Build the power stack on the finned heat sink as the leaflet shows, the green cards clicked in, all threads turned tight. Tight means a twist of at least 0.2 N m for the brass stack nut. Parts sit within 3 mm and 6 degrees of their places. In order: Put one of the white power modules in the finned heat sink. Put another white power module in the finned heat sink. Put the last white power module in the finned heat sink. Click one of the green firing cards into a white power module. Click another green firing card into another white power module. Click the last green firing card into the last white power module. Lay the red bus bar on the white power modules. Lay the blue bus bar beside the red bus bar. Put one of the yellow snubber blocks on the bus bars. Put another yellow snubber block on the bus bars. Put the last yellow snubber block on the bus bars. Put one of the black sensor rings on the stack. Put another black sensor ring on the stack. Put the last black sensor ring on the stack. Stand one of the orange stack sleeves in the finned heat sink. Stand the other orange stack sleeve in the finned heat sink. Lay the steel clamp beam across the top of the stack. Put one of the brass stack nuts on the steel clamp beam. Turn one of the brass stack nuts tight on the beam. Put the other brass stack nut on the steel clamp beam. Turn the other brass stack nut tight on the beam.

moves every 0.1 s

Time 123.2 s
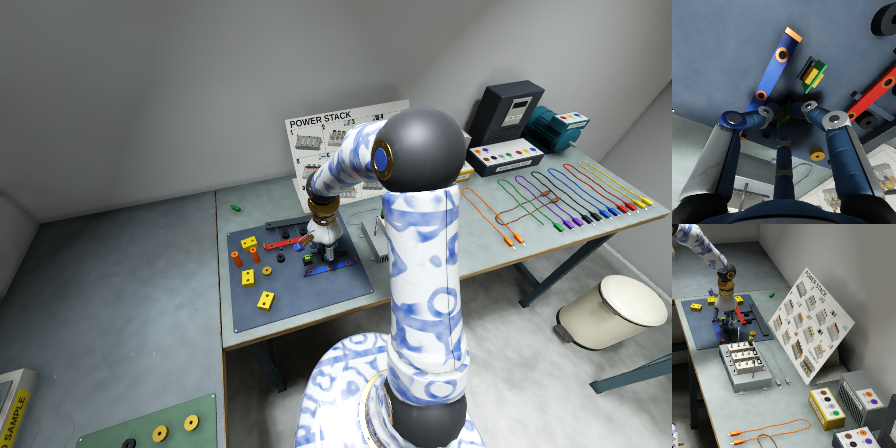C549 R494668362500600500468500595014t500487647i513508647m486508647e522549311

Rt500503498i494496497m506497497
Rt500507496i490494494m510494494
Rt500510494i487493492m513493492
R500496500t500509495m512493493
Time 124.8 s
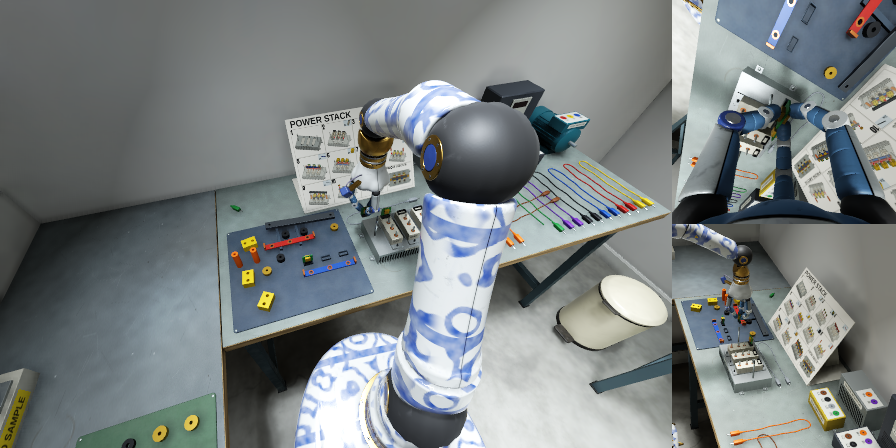C549 R523636378500600499468500595011t500488646i512507646m487507646e533543302

R546483524
R546485524
R545487524
R542496522
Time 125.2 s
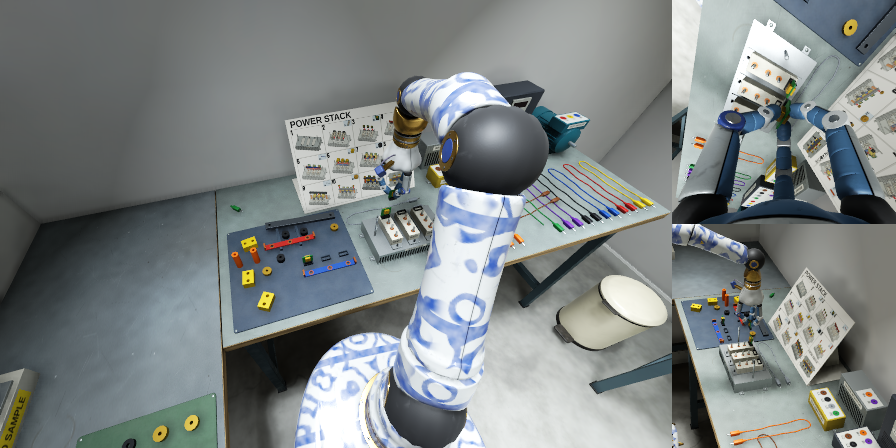C549 R542631388500600499468501595011t500488646i512507646m487507646e540547308

R537512519
R526527513
R512535507
R503533502
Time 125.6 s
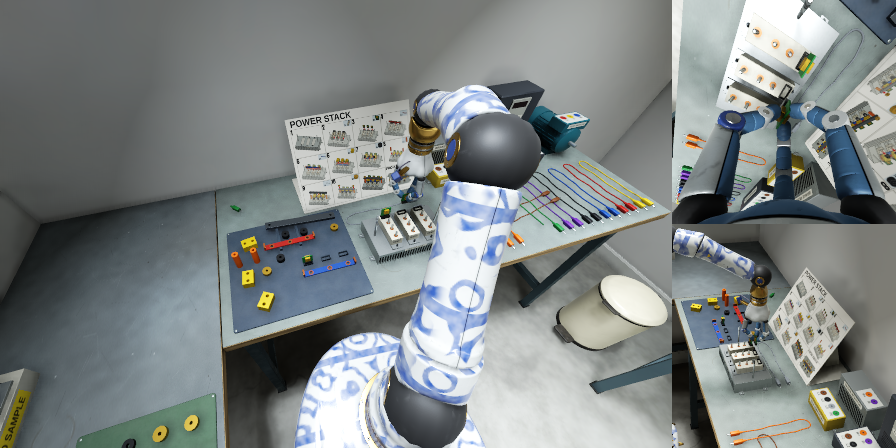C549 R551642393500600499468501595011t500488646i512507646m487507646e545552316

R499526500
R499516500t500508496m512495493
hold
hold
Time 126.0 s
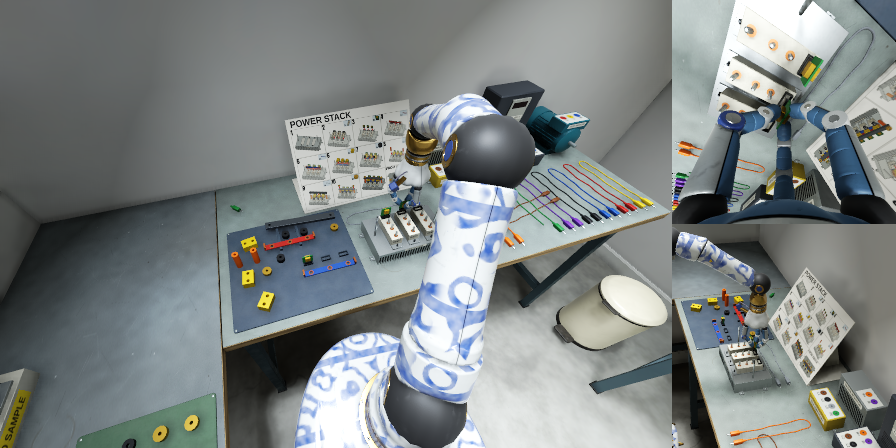C549 R551648393500600499468501595011t500488646i512507646m487508646e545554318

hold
hold
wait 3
R499502501497501499500
R499504502495501498500
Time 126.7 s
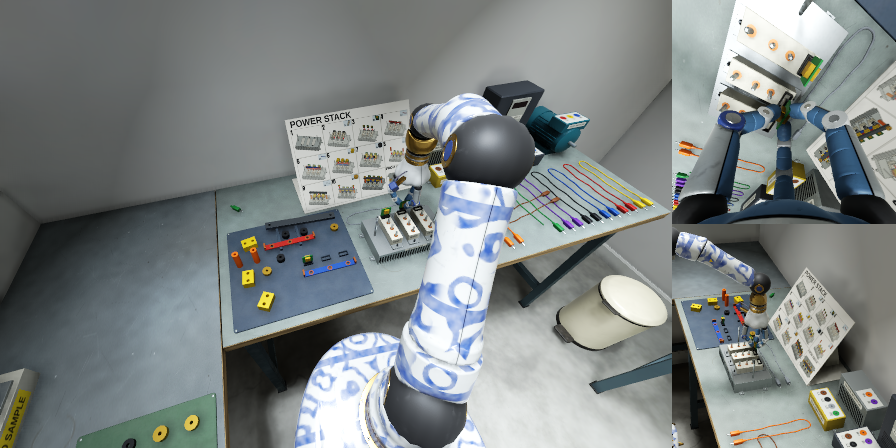C549 R551648393500600498468502595011t500488646i512507646m487508646e545554319

R499503501495501498500
hold
R500500500500500500500
R500500500
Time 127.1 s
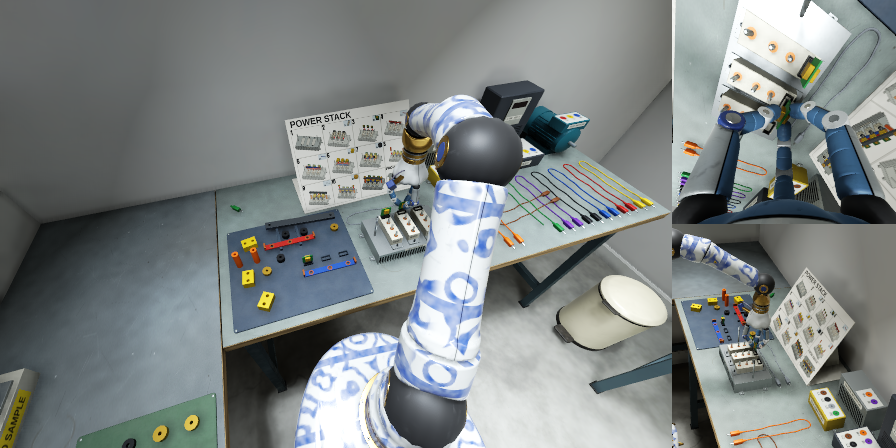C549 R551649393502600494469506595011t500488646i512507646m487508646e544556321

hold
Ri487495493m512494494
hold
hold
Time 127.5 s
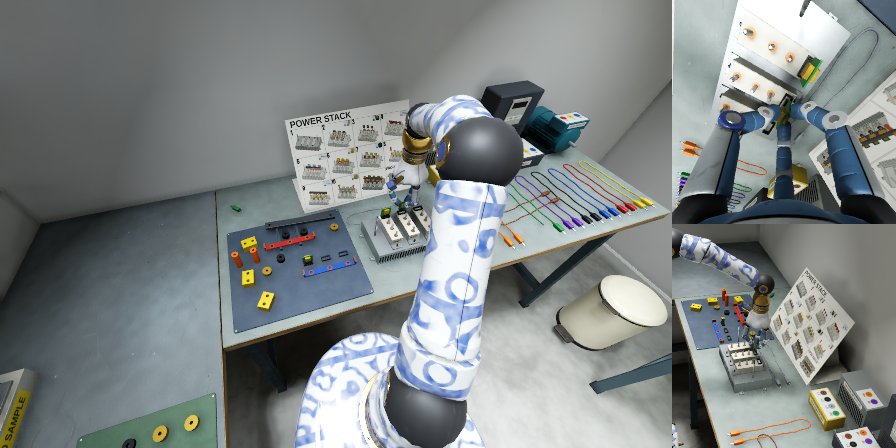C549 R550649393502600494469506595011t500488646i512507646m487508646e545556321

R500500501499500501500
R500501501
R500502501
R499504500
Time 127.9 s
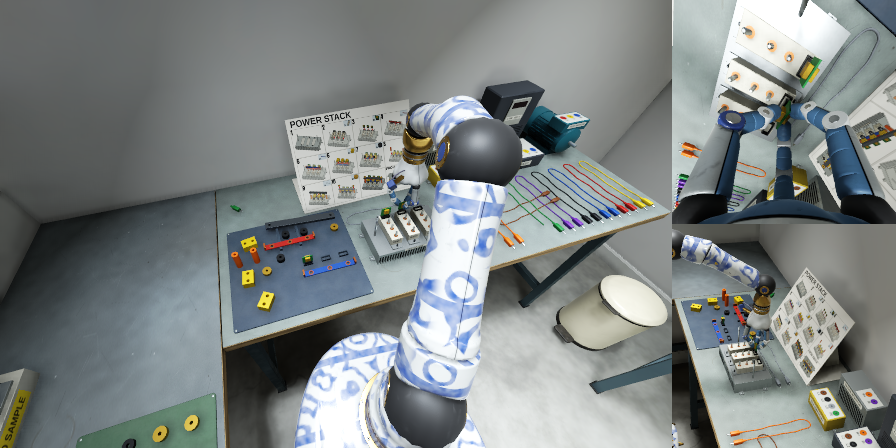C549 R550649393501600493469507595011t500488646i512508646m487508646e545557321

R499505499
R500505499
hold
R500503500
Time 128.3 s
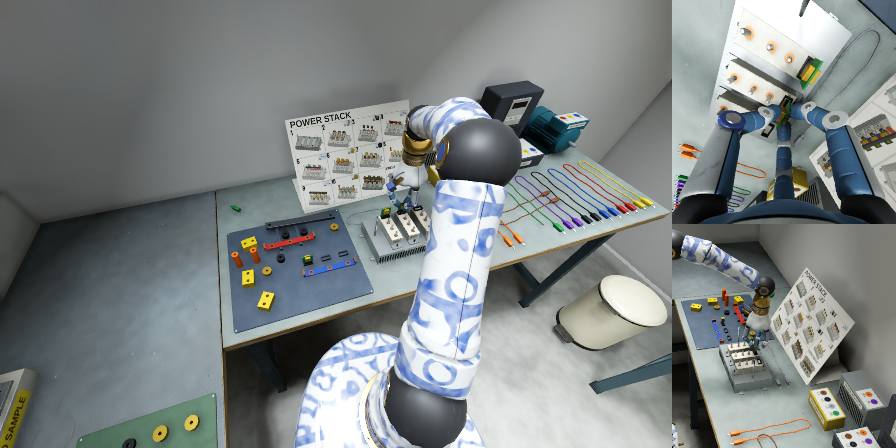C549 R550650393501600494469506595011t500488646i512508646m487508646e545557322

hold
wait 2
R500503500t500512494i482490489m519491489
R500505499t500517491i477487484m525487484
R500507499t500517490i476487483m525487483
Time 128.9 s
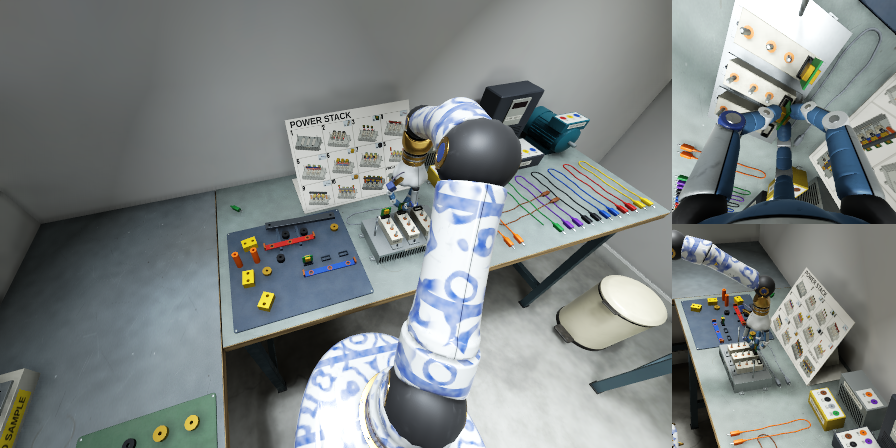C549 R550650393501600494469506595011t500489645i512507646m487508646e545557322

R500510500
R500512500t500516491
R500513499m524488484
R500510499t500517490i477486484m523486484
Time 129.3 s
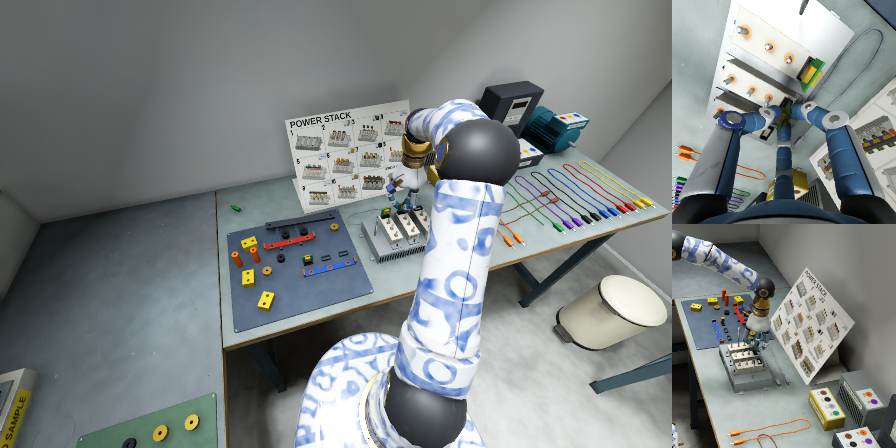C549 R550652394501600494469506595010t500489645i512507645m487507645e545557323

hold
hold
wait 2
R500504500
R500499499
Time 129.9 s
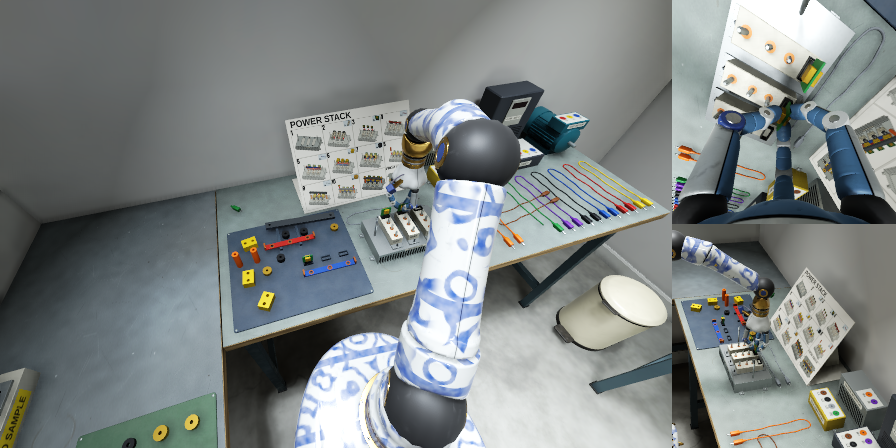C549 R550652394501600494469506595010t500489645i512507645m487507645e545557322

R500498499
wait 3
R500499500
hold
hold
Rt500509495i488493493m513493493
Rt500501500i499500500m501500500
Rt500499500i501500500m499500500
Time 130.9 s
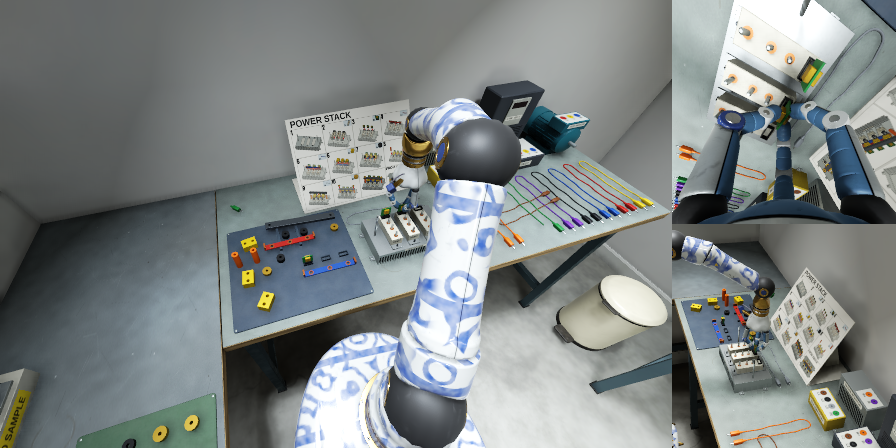C549 R550652393501600493469507595013t500488646i513508646m486508646e545557322

Rt500499500i501500500m499500500
Rt500498499i501500499m499500499
R500500500t500498499i502501499m498501499
Rt500492500i506503500m494504500
Rt500492501i507504500m493504500
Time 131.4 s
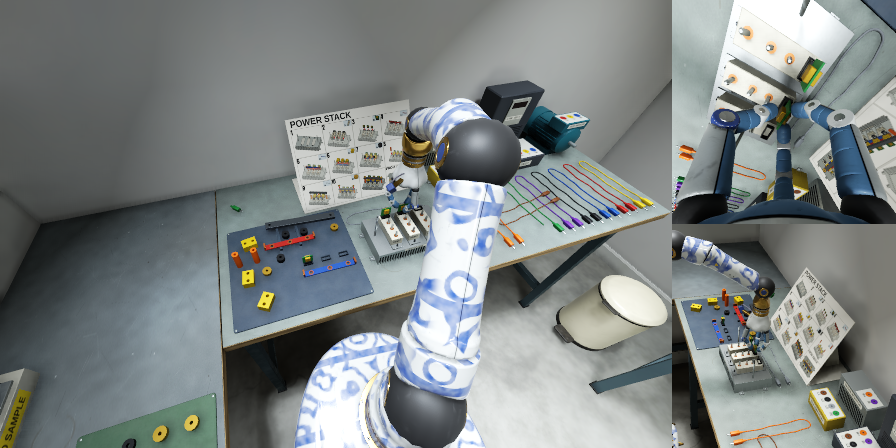C549 R550651393501600493469507595023t500482645i517510646m482510646e545557322

Ri505503501m496502501
Rt500497501
R500496500
R500489500
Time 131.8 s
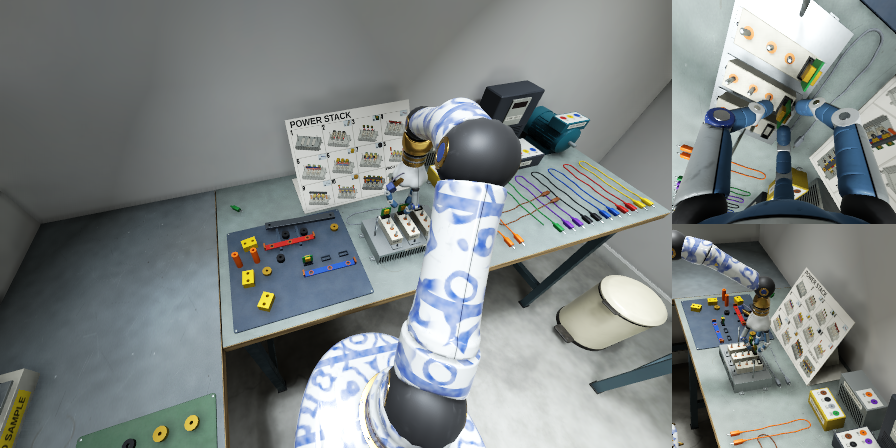C549 R550650393501600493469507595031t500477646i520512646m479512646e545557322

R500478500t500499500
R500465499
R490464494
R472473486
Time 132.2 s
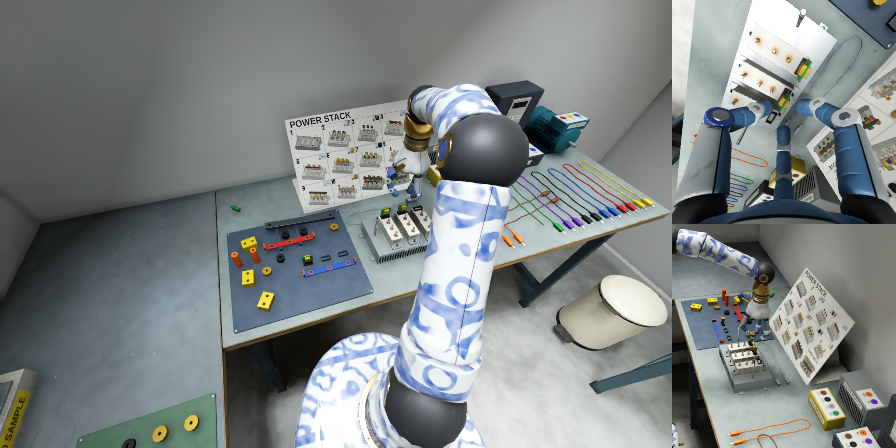C549 R548638392501600494469506595031t500477646i520512646m479512646e543554318

R458489479501500500500
R452503476
R452511476501500501500
R452515476501500501500
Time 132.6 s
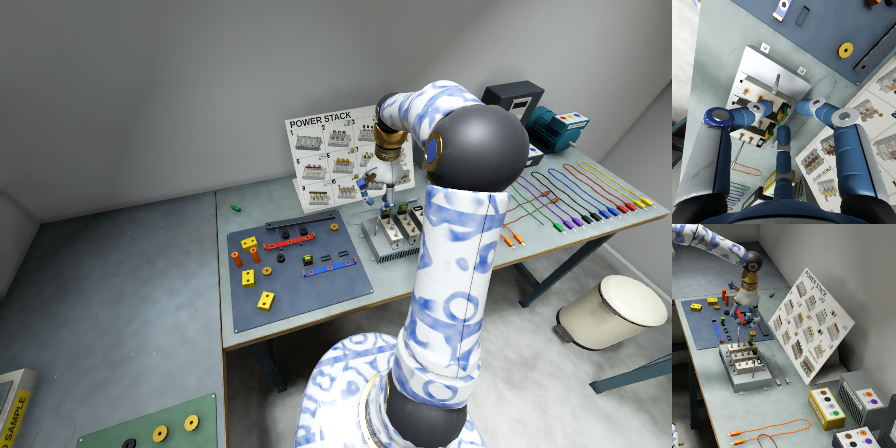C549 R531638383501600496469505595031t500476646i520512646m479512646e537547310

R452515475
R451515475501500500500
R451515476
R452516476501499501500
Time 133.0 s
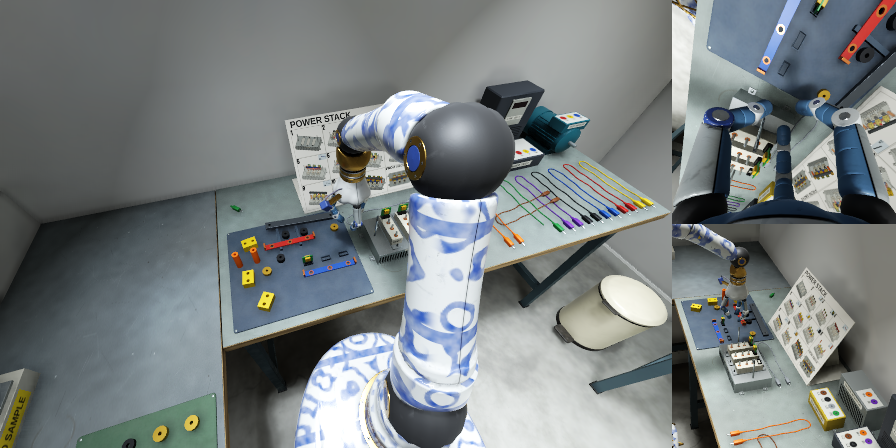C549 R508646372501600498469503595031t500476646i520512646m479512646e530544305

R452516476501499501500
R452516476501500501500
R454518477501500501500
R458522479501500501500
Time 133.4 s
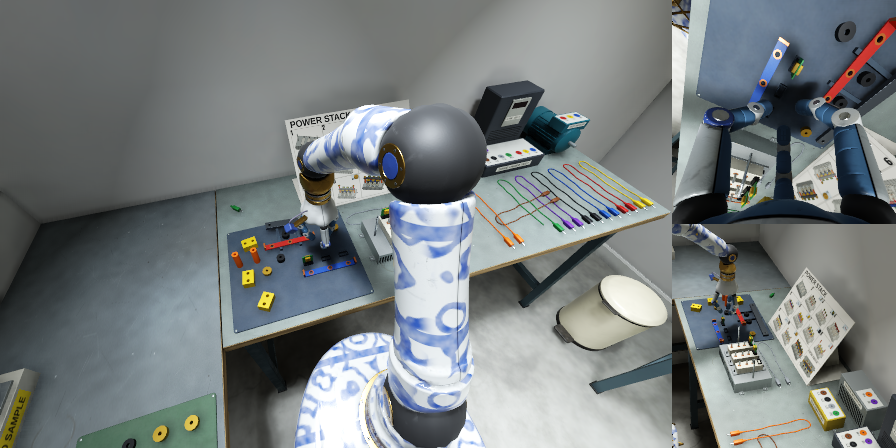C549 R489653362501600499468501595031t500476646i520512646m479512646e523544303

R467524484
R480523490e493507510
R491516495
R498507499
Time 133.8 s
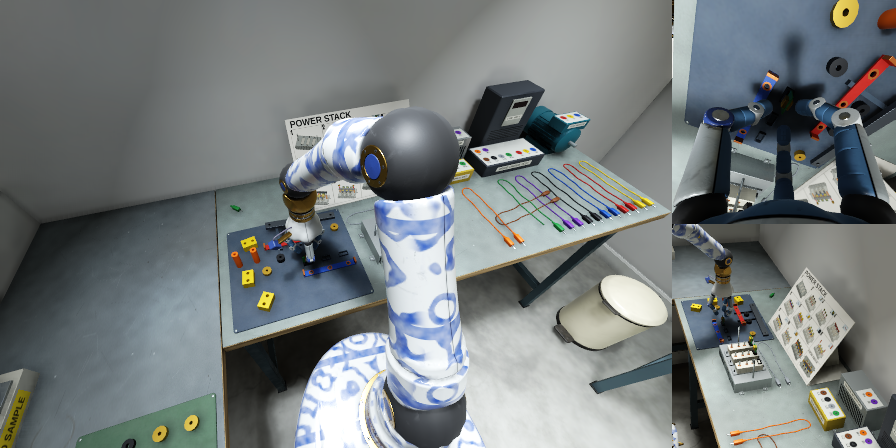C549 R481661358500600500468500595031t500476646i520512646m479511646e519547307

hold
hold
hold
hold
R500505500
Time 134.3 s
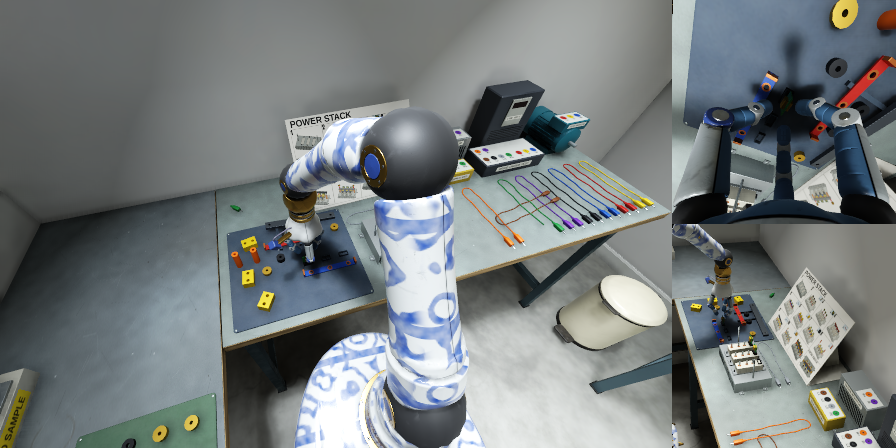C549 R481661358500600500468500595031t500476646i520512646m479511646e519547307

R499510500501499500500
R499514500
R500514500
R501512501
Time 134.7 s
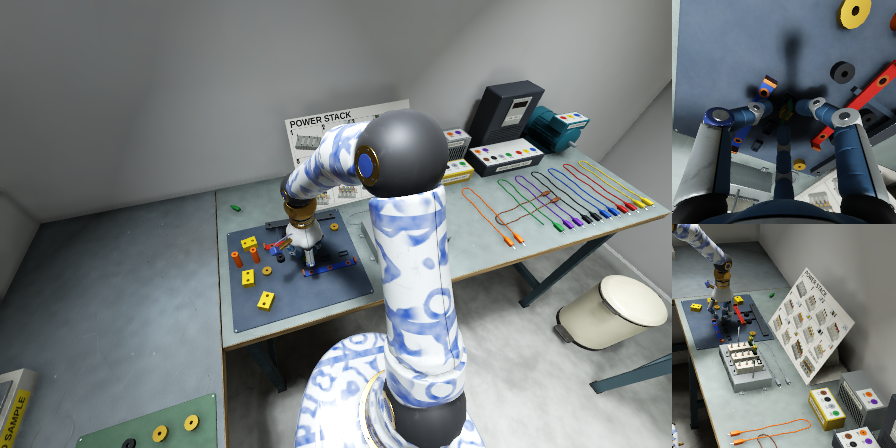C549 R481667358500600500468500595031t500476646i520512646m479511646e518548310

R500509501
hold
hold
hold
Rt500502500i498499500m502499500
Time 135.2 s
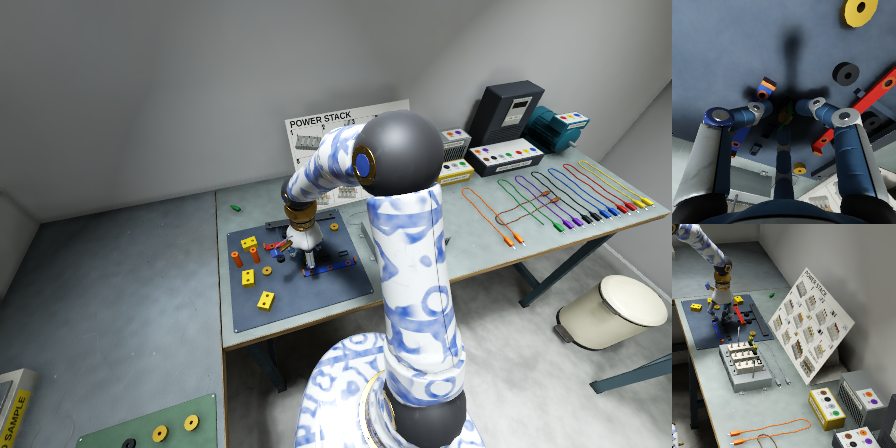C549 R481669358500600500468500595031t500476646i520512646m479511646e517549311

Rt500505500i496498500m504498500
Rm504498500
Rt500505500i496497500m504498500
Rt500505500i496497500m504498500
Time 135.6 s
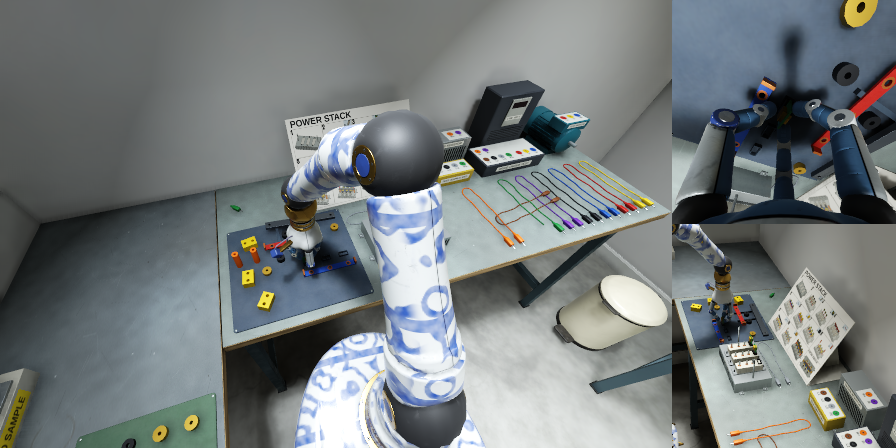C549 R481668358500600500468500595021t500482646i516510647m484509647e517549311

Ri496497500m504498500
Rt500505500i496498500m504498500
Rt500505500i496498500m504498500
Rt500502500i499500500m501500500
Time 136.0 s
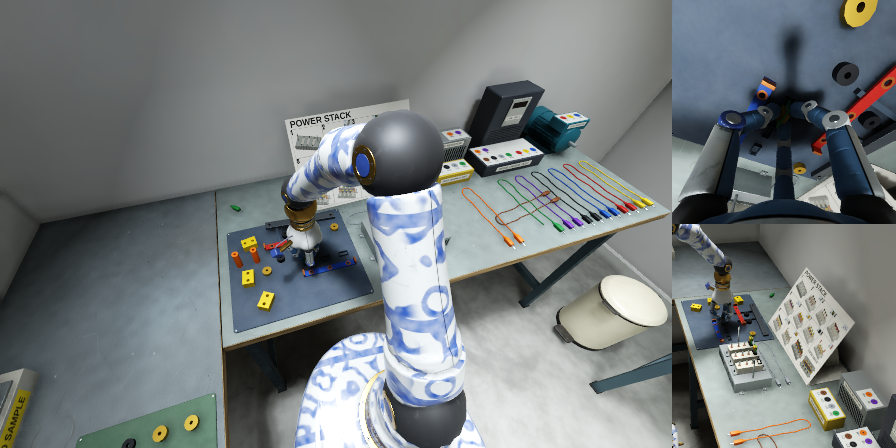C549 R481668358500600500468500595014t500487647i514508647m486508647e517549311

Rt500502498i495497497m506497497
Rt500506496i490494494m510494494
Rt500509495i487492492m513492492
R500499500
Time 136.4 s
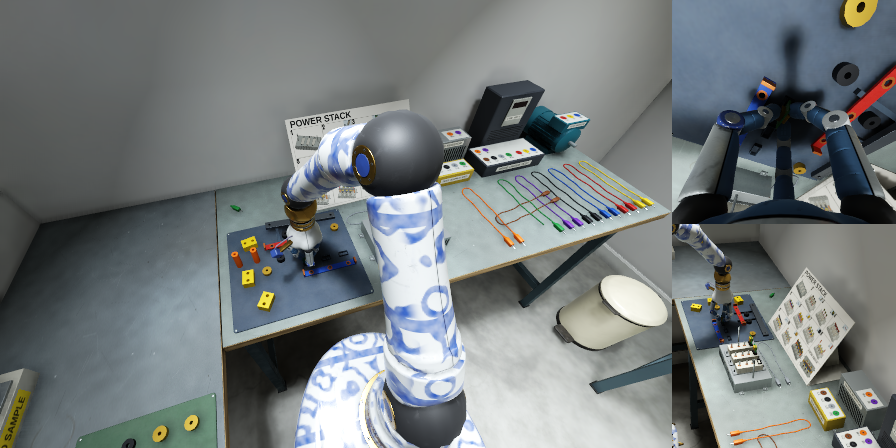C549 R481669358500600500468500595012t500487646i513507646m487507646e517549311

R500492500
R500482500i488494494
R501469499m512494494
R502459500
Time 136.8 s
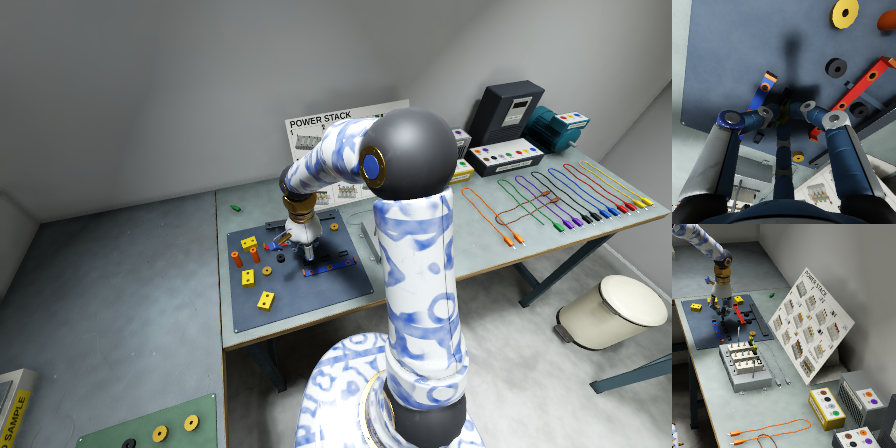C549 R481659358500600501468499595012t500487646i513507646m487507646e519547307

R508454503
R517454508
R532463514
R543473519
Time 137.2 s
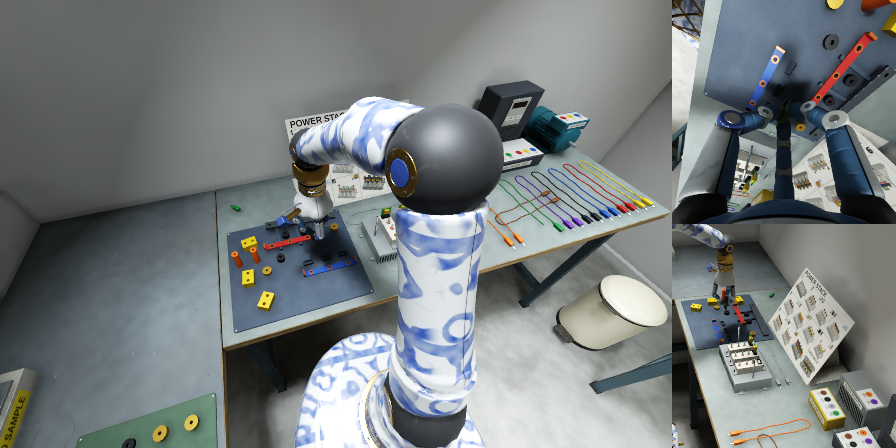C549 R490642362500600501468499595012t500487646i512507646m487507646e524542299

R549482523
R550486524
R551488523
R551488523
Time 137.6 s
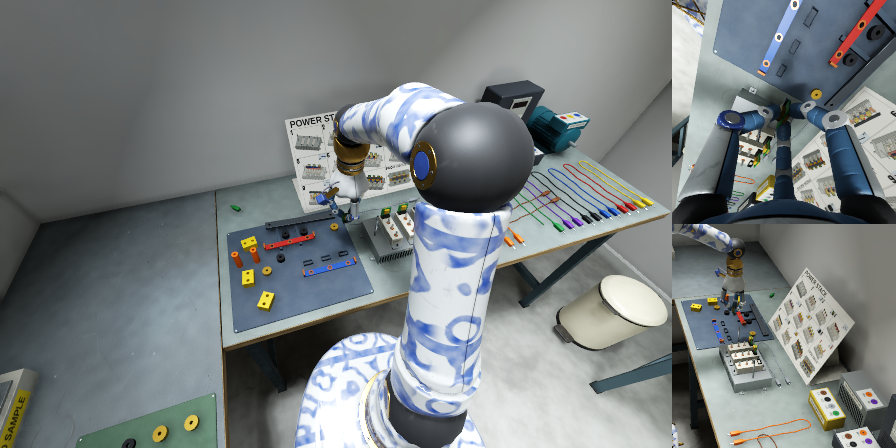C549 R511636372499600500468500595012t500487646i512507646m487507646e530541299

R551488523500500499500
R551488523
R551487523
R551487523
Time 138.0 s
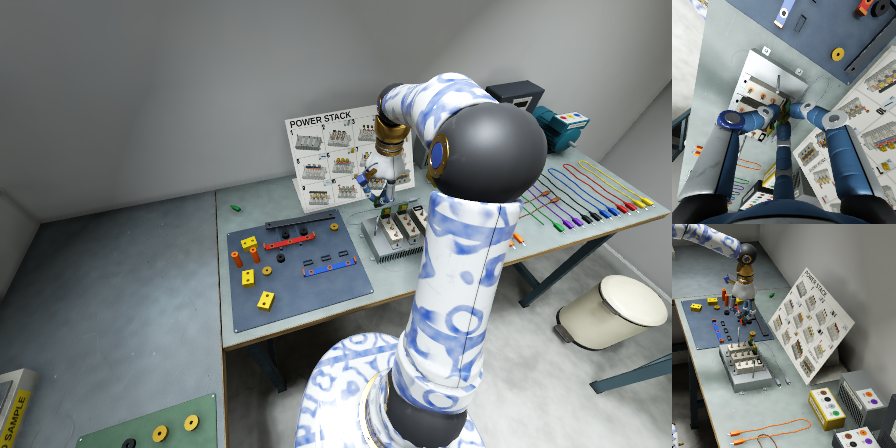C549 R532631382500600500468500595012t500487646i512507646m487507646e536543303

R551488524
R550489523
R550490523
R549495522
